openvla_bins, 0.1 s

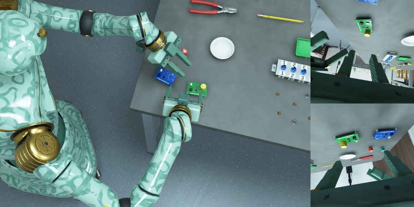R 97 -32 1472, 16 -51 84, -98 -18 7, 91. L 94 -115 1476, 67 57 47, 52 -82 26, 34. Camera 1485, -2 -32 -95

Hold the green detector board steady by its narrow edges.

135 130 136 128 128 128 211 138 135 138 128 128 128 78
